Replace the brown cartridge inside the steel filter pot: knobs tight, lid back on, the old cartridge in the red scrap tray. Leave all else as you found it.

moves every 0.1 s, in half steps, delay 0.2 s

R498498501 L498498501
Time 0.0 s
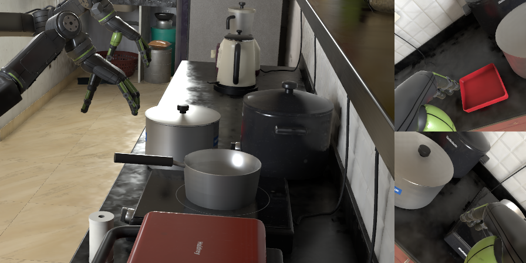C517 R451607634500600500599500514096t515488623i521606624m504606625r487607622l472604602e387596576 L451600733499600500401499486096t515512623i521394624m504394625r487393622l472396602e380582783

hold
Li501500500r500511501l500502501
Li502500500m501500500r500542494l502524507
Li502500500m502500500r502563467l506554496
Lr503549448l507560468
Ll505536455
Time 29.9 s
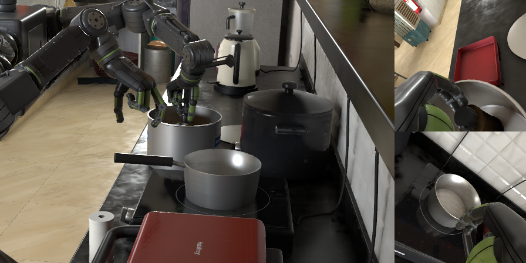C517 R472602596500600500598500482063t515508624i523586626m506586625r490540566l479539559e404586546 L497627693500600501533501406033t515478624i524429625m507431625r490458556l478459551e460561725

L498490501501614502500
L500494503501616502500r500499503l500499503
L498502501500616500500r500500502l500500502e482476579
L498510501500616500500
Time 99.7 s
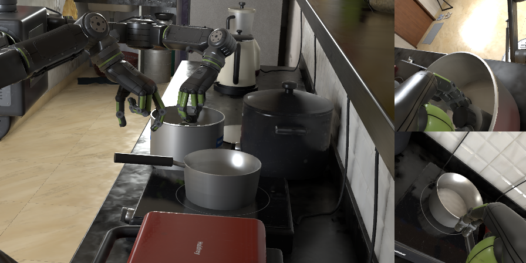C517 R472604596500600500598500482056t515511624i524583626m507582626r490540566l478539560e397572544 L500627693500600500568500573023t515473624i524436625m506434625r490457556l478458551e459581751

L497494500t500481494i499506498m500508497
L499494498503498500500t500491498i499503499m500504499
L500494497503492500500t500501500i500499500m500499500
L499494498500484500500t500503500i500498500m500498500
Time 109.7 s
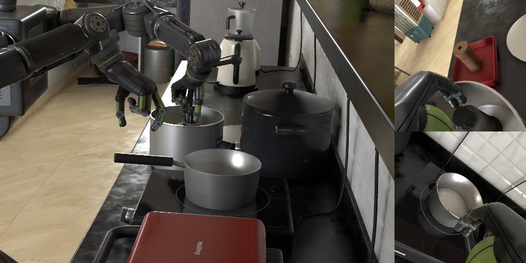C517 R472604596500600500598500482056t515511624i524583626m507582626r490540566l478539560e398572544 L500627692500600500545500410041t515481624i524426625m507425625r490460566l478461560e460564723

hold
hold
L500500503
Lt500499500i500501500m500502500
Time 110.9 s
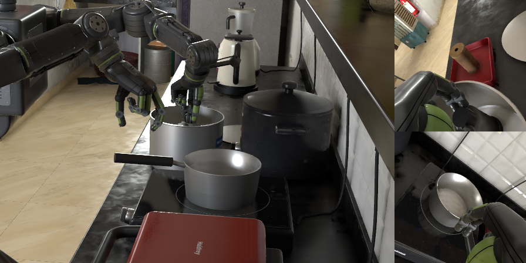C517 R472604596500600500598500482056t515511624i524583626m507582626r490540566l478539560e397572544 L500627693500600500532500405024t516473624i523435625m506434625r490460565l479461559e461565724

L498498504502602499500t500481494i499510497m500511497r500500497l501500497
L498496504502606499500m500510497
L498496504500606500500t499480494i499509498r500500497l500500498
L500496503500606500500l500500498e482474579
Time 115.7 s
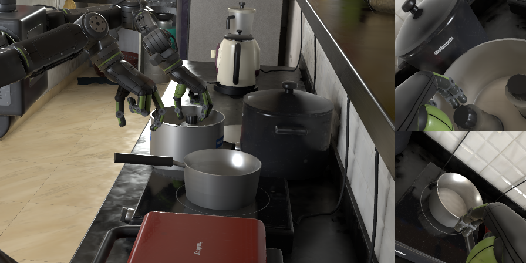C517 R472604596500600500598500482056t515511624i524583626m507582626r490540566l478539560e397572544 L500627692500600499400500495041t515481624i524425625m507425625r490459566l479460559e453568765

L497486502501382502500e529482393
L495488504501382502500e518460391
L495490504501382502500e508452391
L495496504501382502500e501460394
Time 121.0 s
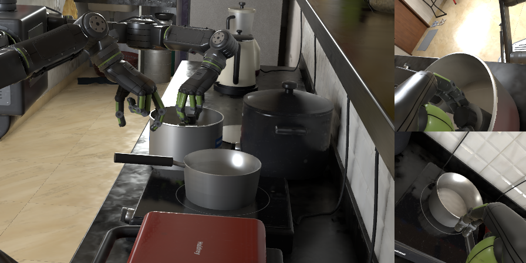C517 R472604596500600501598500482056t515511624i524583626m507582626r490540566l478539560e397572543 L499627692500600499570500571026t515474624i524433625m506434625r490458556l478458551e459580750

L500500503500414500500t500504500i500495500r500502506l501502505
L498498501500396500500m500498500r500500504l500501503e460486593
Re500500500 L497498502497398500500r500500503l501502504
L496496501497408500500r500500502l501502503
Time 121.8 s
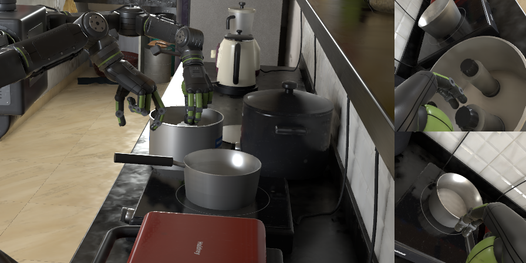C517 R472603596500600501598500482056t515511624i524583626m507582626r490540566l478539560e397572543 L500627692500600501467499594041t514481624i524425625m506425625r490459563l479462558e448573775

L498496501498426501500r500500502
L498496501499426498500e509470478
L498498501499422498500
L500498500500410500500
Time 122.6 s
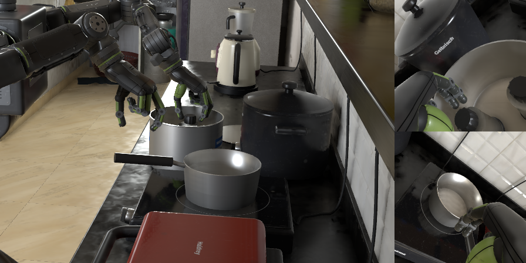C517 R472604596500600500598500482056t515511624i524583626m507582626r490540566l478539560e397572544 L500627692500600499400500504041t514481624i524425625m506425625r490459566l479461559e452561765

L497486502501380502500e524500399
L497488502501382502500e518506401
L495498504500382503500e509496403
L495504504500384503500e500486407
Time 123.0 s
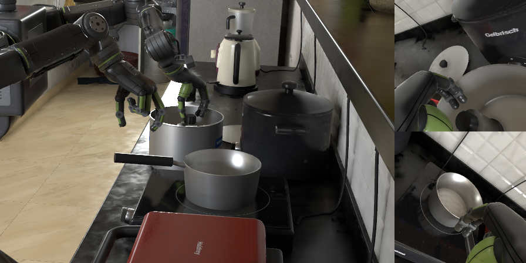C517 R472604595500600500598500482056t515511624i524583626m507582626r490540566l478539560e397572544 L500625692501600499432500427040t515481624i524425625m506426625r490460566l479461559e459560745

L497504502500384500500m500499500e500506417
L497506502500404500500e506540445
L498510504500428500500
L498508504500458500500
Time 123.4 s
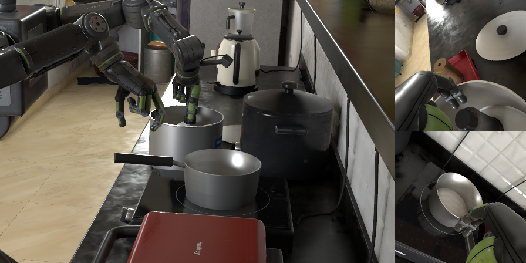C517 R472604595500600500598500482056t515511624i524583626m507582626r490540566l478539560e398572544 L500625692500600499512499401041t515481624i524425625m506426625r490460566l479461559e460560726

L497502502500484500500
hold
hold
L496500501t500497500i500503500m500503500
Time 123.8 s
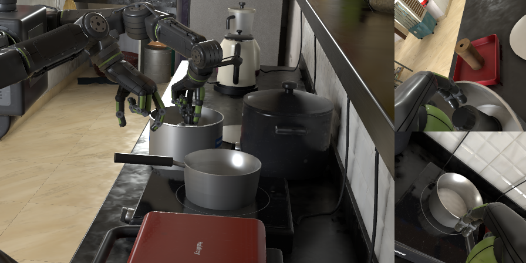C517 R472604596500600500598500482056t515511624i524583626m507582626r490540566l478539560e398572544 L500627692500600500546500411041t515481624i524425625m506425625r490460566l479461559e461566722

L496500501499504498500t500488500i500512500m500512500
L496500501499508498500i500512500
L497498502500514500500t500489500i500511500m500511500
L497498502500532500500t501498499i499501499m500502499
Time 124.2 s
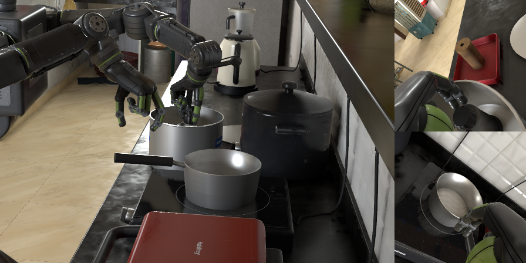C517 R472604596500600501598500482056t515511624i524583626m507582626r490540566l478539560e397572544 L499627692500600500545500411032t515477624i524430625m506430625r490460566l479461559e461566723

L498498501500552500500t501489497i498504498m500505497r500499498l500499499
L498498501500576500500t501481494i498508497m500508496r500500497l501500497
L500498503502598499500t500479493i499510497m500509496l501500497
L500496503502608499500t500479493i499511497m500511496r500500497l501500497
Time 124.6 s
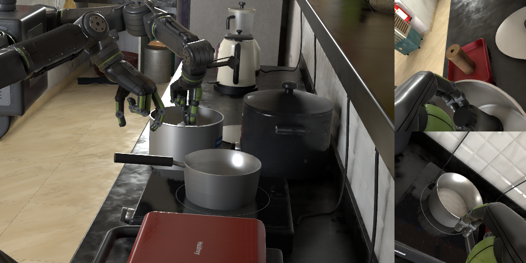C517 R472604596500600501598500482056t515511624i524583626m507582626r490540566l478539560e398572544 L499628692500600500523500403025t516474624i524434625m506434626r490460566l479461559e460564726

L500496503500610500500r500500497
L500496503500612500500r500500497l500500498e485472579
L500496503500610500500r499500497l500500498
L500496503500610500500e475484589
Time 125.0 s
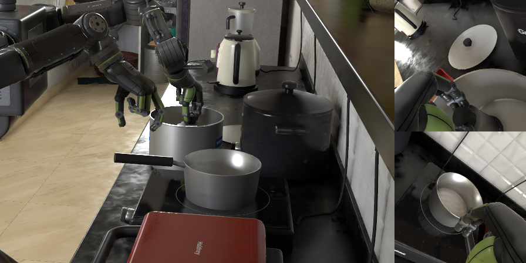C517 R472604595500600501598500482056t515511624i524583626m507582626r490540566l478539560e398572544 L499628692500600500449500414023t515472624i524436625m507434625r491460562l479461555e459558738

L501496502500610500500r500499497l500499498
L501496502500610500500e467502592
L500496503500608500500
L500496503499598498500m499510496r499499499l500499499e469508566
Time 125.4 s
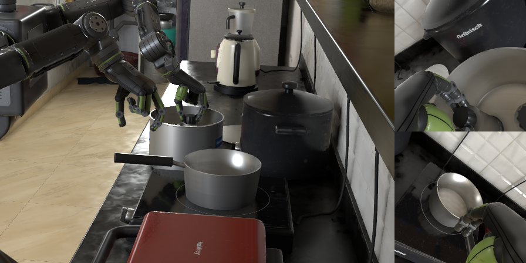C517 R472604596500600501598500482056t515511624i524583626m507582626r490540566l478539560e398572544 L499628692500600501402500479023t515473624i524436625m507435625r490460559l479460553e454555757

L500496503498584501500
L500496503498576501500
L501498502498570501500r500499499l500499499
L501498502498566501500
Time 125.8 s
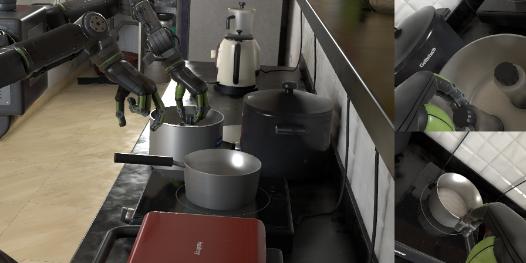C517 R472604596500600501598500482056t515511624i524583626m507582626r490540566l478539560e397572543 L499628692500600501413500549023t516473624i524436625m506434625r490459557l478459551e448556771

L501498502498564501500e504554512
L501498502498564501500
L501498502498566501500t499479493r500499500
L500500500500560500500
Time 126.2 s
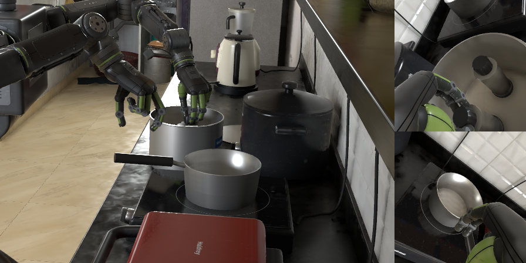C517 R472604596500600501598500482056t515511624i524583626m507582626r490540566l478539560e397572543 L499628692500600500448500585023t516473624i524436625m506435625r490458556l478458551e447563775

L498500501500550500500
L498500501500544503500
L498500501500542503500
L497500500501542502500
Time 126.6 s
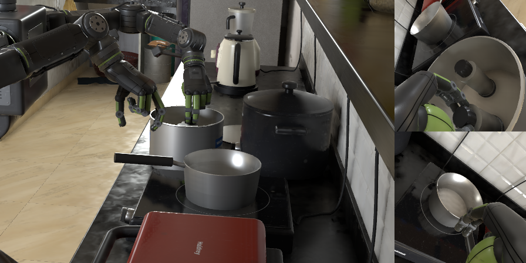C517 R472604596500600500598500482056t515511624i524583626m507582626r490540566l478539560e397572544 L499628692502600500489500599022t516473624i524436625m506435625r490457556l478458551e450572773

L497500500501542502500
L497500500501542502500
L497500500501542502500e522506456
L497500500501542502500t498479493
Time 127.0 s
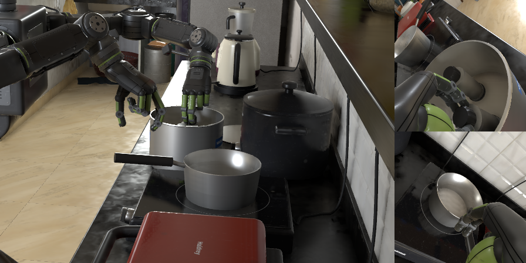C517 R472604596500600500598500482056t515511624i524583626m507582626r490540566l478539560e397572544 L499628692501600500520500598022t516473624i524436625m506435625r490457556l478458551e453576767

L497500500501542502500
L497500500500536503500
L497500500501524502500
L497500500501516502500
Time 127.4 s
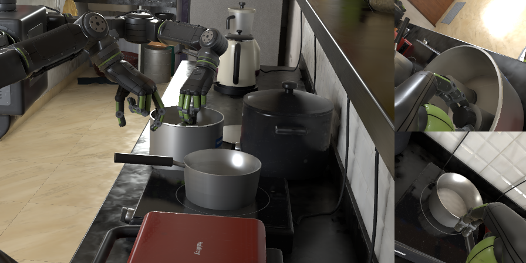C517 R472604596500600500598500482056t515511624i524583626m507582626r490540566l478539560e397572544 L499628692501600500548500588022t516473624i524436625m506435625r490457556l478458551e457578759

L497500500501514502500t496479494
L498498501500496500500
hold
L497498502
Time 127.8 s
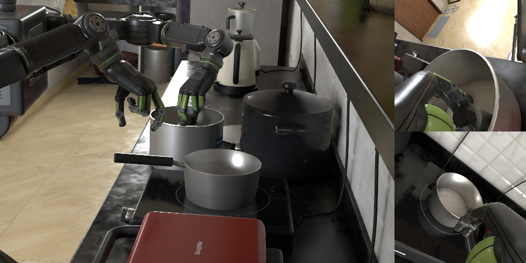C517 R472604596500600500598500482056t515511624i524583626m507582626r490540566l478539560e397572544 L500628692501600499561500580022t516473624i524436625m506435625r490457556l478458551e458578754

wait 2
Lt498486496i499506498m500507498
Lt499497500i500501500m500502500
Lt500502500i500498500m500499500
Lt500503500i500496500m500496500
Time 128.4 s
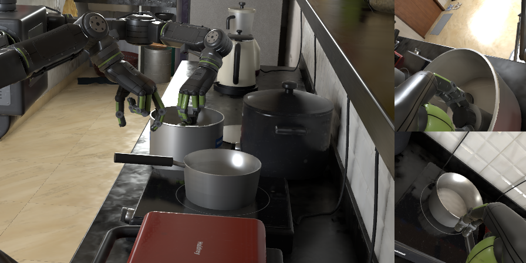C517 R472604596500600501598500482056t515511624i524583626m507582626r490540566l478539560e397572543 L500628692501600499557500582024t515473625i524435625m506434625r490457556l478458551e458578756

Lt500506500i500493500m500493500r500500501l500500501
Lt500509500i500491500m500490500r500501502l500502504
Lt500506500m500494500r500502506l501503504
Lr500501504l500501504
Ll501500502
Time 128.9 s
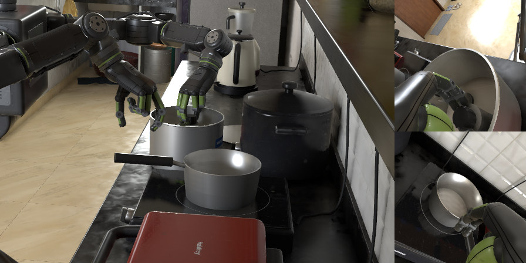C517 R472604596500600501598500482056t515511624i524583626m507582626r490540566l478539560e397572543 L500628692501600500557500582038t515480625i524428625m506427626r490458557l478459552e458578756

Lm501500500r500500502l500500502
L498494501500498500500
L498482501500490500500t500499500r500500502l500500502
L497470500499478498500r500500502
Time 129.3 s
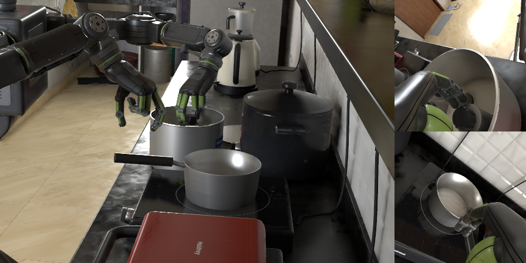C517 R472604596500600501598500482056t515511624i524583626m507582626r490540566l478539560e397572544 L500628692501600500557500582044t515483625i524424625m506424626r490459563l478461557e458578756

L496460495499462498500r500500502l501500502
L496462488497446500500e482476543
L495474476497432500500r500501501e481470542
L495490466498424501500r500501501l500500501
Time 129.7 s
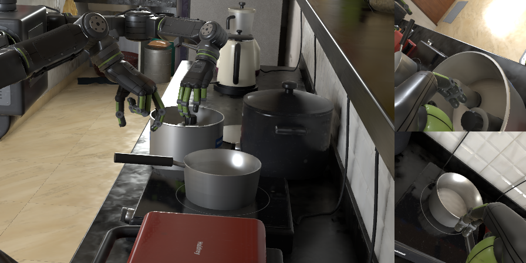C517 R472604596500600501598500482056t515511624i524583626m507582626r490540566l478539560e397572544 L499622691501600500539500592043t515482625i524424625m507424626r490459565l479461559e456576760

L492500463498420501500
L494494462497422500500
L494496465497426500500e492438499
L495496466497432500500e496426481
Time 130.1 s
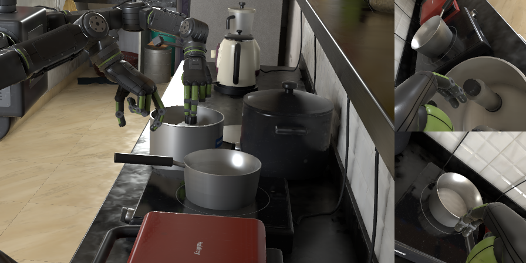C517 R472603596500600501598500482056t515511624i524583626m507582626r490540566l478539560e397573544 L499620682501600500477500597043t515482625i524424625m507424626r490460566l479461560e452567768

L494496469497434500500
L494500472497436500500e504452462
L494496469497436500500e513484460
L496496468497430500500e520498450
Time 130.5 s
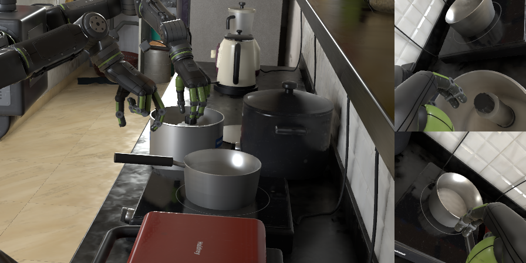C517 R472604595500600501598500482056t515511624i524583626m507582626r490540566l478539560e397573544 L498620676501600500439501579043t515482625i524424625m507424626r490460566l478461560e451556764

L496498471497434500500
L498496477499452498500
L498496487500470500500
L498496497500486500500
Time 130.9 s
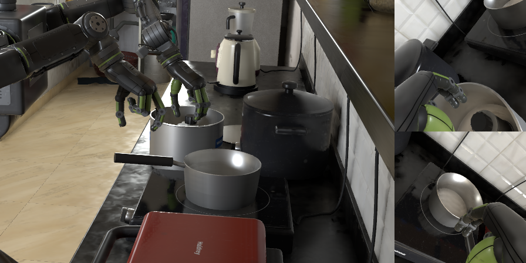C517 R472604595500600501598500482056t515511624i524583626m507582626r490540566l478539560e397572544 L497620669501600499408502540043t515482625i524424625m507424626r490460566l478461560e455552752

hold
hold
hold
L491506502
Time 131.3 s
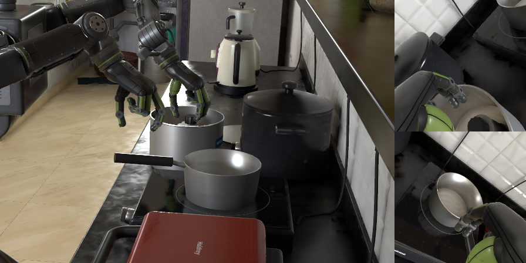C517 R472604596500600500598500482056t515511624i524583626m507582626r490540566l478539560e398572544 L497619668501600500406502534043t515482625i524424625m507424626r490460566l478461560e455552750

L485514504
L485524506
L491528504
L495528504
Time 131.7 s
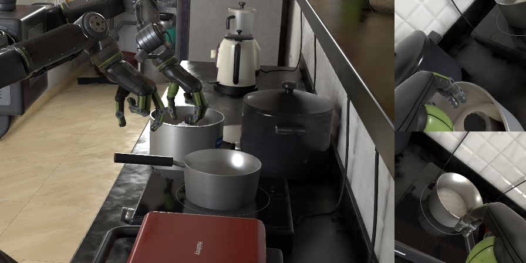C517 R472604595500600501598500482056t515511624i524583626m507582626r490540566l478539560e397572544 L495622669502600500406502534043t515482625i524424625m507424626r490460566l478461560e456553751

L497522502e504508495
L497512502
hold
hold
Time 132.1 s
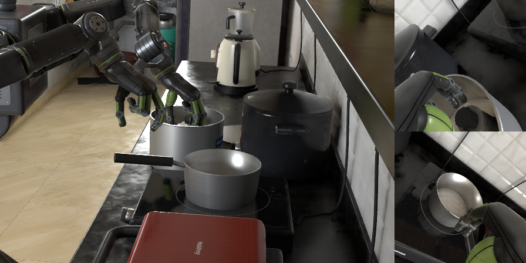C517 R472604596500600501598500482056t515511624i524583626m507582626r490540566l478539560e397572544 L495627669501600500406501534043t515482625i524424625m507424626r490460566l478461560e456555750

L498500501500500503500t500493500i500506500m500506500
Lt500487500i500512500m500512500
Lt500488500i500512500m500513500
L498498501500504500500t500497500i499503500m500503500
L500498503500508500500t501494497i499499499m499499498r500500499l500500499
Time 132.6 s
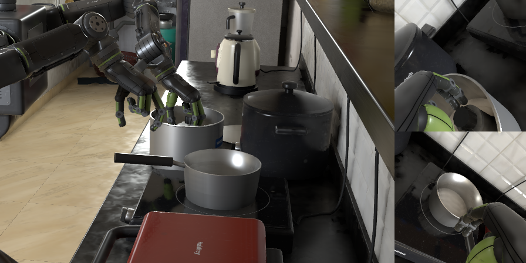C517 R472604596500600501598500482056t515511624i524583626m507582626r490540566l478539560e397572544 L495628669500600500406500534031t515476625i524430625m507430626r490460566l478461560e457556750

L500500503500514500500t501485495i499503498m499503497r500500497l501500497
L500500503500526500500t502479493i499507497m499507496
L501498502500536500500r500500497l501499497
L501498502499542498500i499509498m500508498r500500497
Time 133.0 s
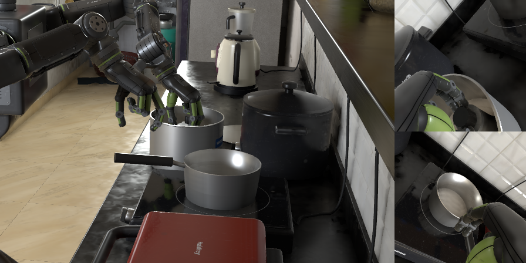C517 R472604596500600501598500482056t515511624i524583626m507582626r490540566l478539560e397572544 L495628669500600500408500540025t515474624i523434625m506434624r490460564l479461558e456556751

L500500500499542498500t500481494r500500497l500500498
L500500500500542500500r500500497l500500498e495500514
L500500500500544500500m500506498l500500498
L498500501500544500500t499480494r500499497l500499498
